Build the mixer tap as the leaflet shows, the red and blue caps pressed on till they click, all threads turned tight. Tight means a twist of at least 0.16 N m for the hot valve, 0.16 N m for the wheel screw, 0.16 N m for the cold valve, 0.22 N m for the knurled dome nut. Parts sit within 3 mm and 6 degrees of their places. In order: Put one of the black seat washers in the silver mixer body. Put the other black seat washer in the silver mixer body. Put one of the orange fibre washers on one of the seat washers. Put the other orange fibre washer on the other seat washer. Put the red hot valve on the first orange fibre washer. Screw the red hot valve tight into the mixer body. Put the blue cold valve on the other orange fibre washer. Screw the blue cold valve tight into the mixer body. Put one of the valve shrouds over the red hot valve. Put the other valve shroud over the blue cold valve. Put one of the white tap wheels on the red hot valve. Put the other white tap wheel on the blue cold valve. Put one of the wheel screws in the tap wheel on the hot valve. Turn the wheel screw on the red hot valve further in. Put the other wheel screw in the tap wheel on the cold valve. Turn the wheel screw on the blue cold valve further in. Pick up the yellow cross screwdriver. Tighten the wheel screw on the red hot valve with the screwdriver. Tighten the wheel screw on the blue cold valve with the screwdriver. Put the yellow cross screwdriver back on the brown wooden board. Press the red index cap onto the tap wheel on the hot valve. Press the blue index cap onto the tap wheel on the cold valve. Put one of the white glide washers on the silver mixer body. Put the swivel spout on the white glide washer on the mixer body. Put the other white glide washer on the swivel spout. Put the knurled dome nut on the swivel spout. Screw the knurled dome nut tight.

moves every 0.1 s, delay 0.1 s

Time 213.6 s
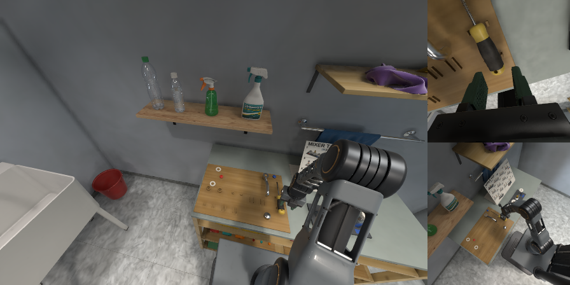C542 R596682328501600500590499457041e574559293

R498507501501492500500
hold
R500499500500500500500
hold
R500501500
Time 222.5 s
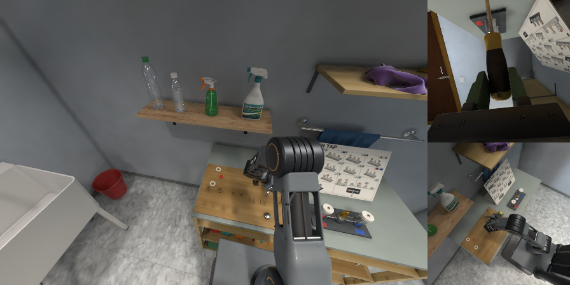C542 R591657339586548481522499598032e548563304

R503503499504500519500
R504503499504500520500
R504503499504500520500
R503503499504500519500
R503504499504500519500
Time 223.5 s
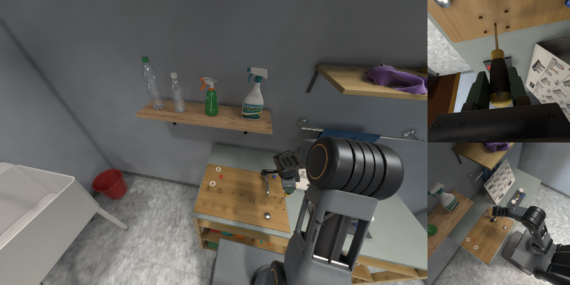C542 R594658338534594493522499598032e560550286

R502506499504500520500
R501507499503500518500
R500506500503500516500
R499506500502500512500
R499506500501500507500
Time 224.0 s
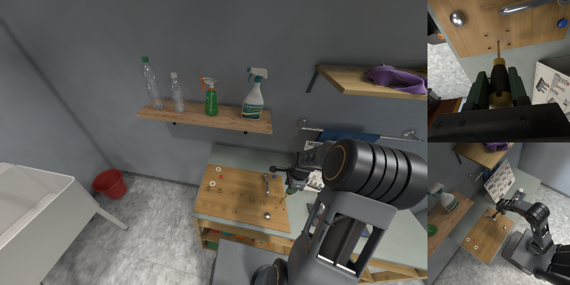C542 R595658338504600500522499598032e566550283

hold
R499505499
hold
R499500499499500501490
R499490499
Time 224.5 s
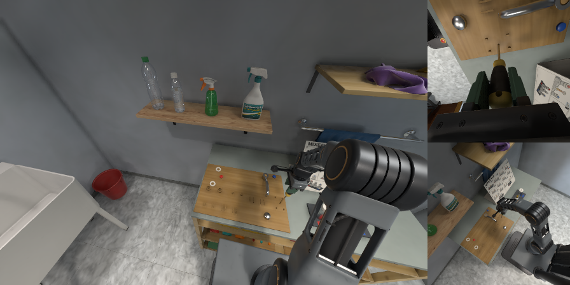C542 R595658338501600501522499598032e567550283

R504479498500497500500
R511472495500492500500
R521472491500488500500
R531472487500485500500
R538473484500484500500
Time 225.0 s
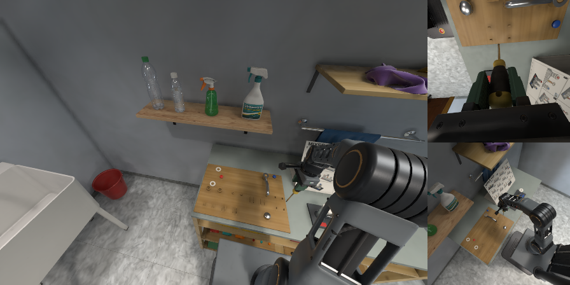C542 R601646335500600500508500600031e566547277

R542476483500483500500
R543478482500483498500
R544479482500483497500
R543480482500483496500
R542484483501484496500
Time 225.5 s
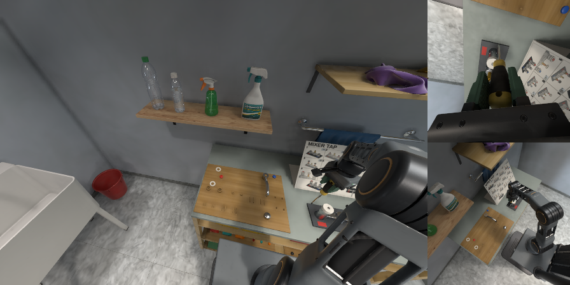C542 R625633325503600501476500597031e570545270

R535491486501487497500
R524500491501490498500
R513505496500494498500
R505503498
hold
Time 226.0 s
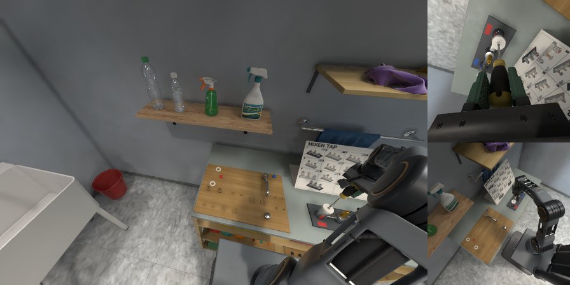C542 R638631319507600503458500591031e575547269

hold
hold
hold
R499500500
hold
R499500500
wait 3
R502502501
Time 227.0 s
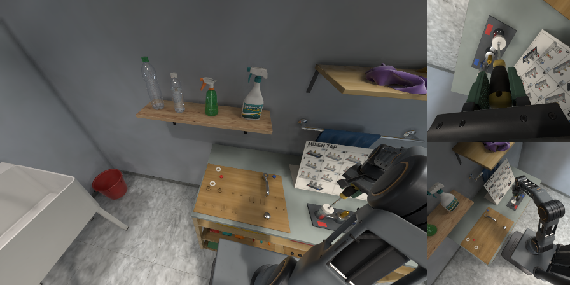C542 R638631319507600503459500591031e575546269

R504503501500500501500
R505504501
R503504500500500501500
R501504500
R501504500
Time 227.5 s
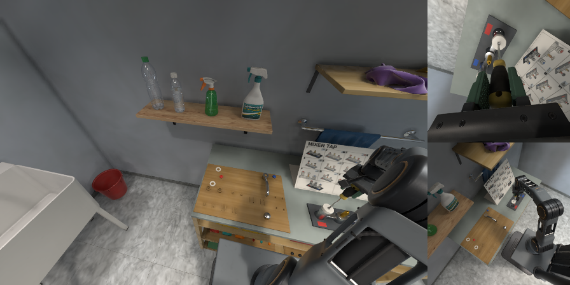C542 R640633320505600503459500591031e577548270

R501504500
R500504500
hold
hold
hold
hold
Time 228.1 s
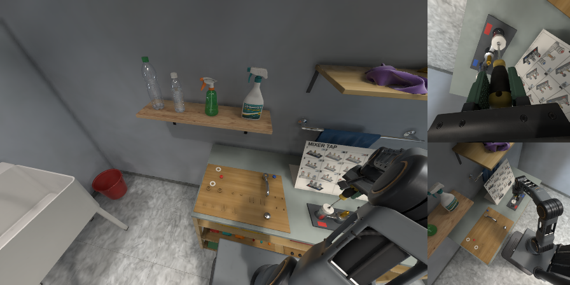C542 R640634320506600503459499591031e578548270

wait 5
R500503500500501500500
R500503501500507500500
R500502502500516500500
R499503503500525500500
R499503504500532500500
R500503504500535500500
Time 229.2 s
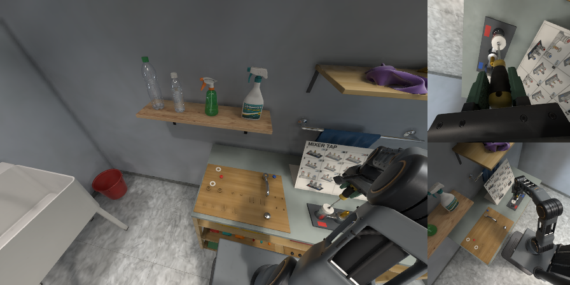C542 R640634320506600502480499598031e578548271

R501503504500536501500
R501503504500536500500
R501502504500536500500
R502502503500536500500
R503502503500536500500
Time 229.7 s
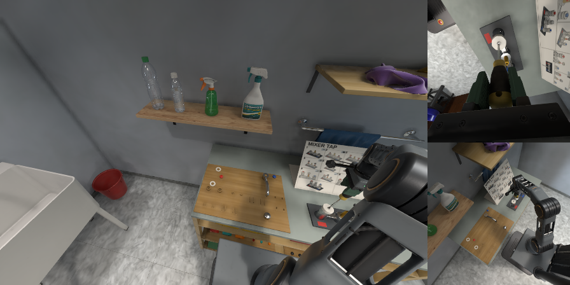C542 R640635322506600498545499589031e579549273

R503502503500536500500
R503502503500537500500
R504502502500543500500
R505502502500549500500
R506502501500552499500
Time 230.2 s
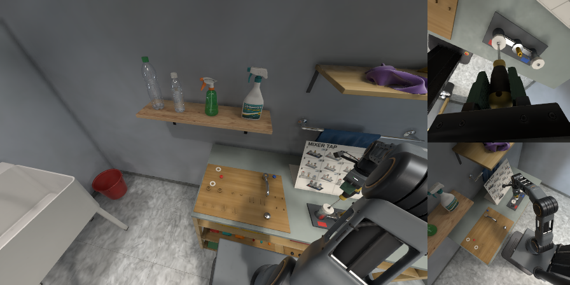C542 R642635324503600495593499538031e582552275

R506502500500553499500
R506501498500553499500
R506501497500552499500
R505501497500552499500
R504501496500552499500
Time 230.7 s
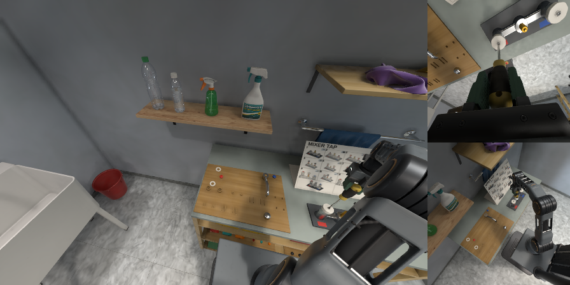C542 R645635323497600495583500444031e585554276

R503501495500552499500
R503501495500552499500
R501501495500552500500
R500501494500552499500
R499501494500552499500
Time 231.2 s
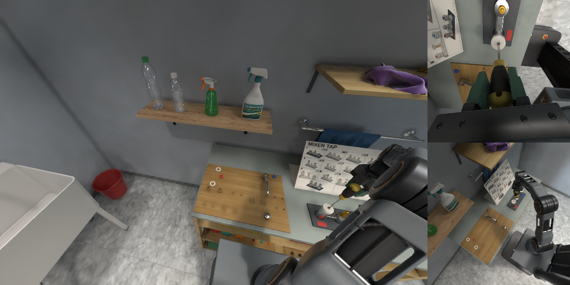C542 R646635321494600500498500400031e586553274

R498501495499552500500
R497501496499552500500
R496501496499552499500
R495501497499551500500
R495501498499552500500
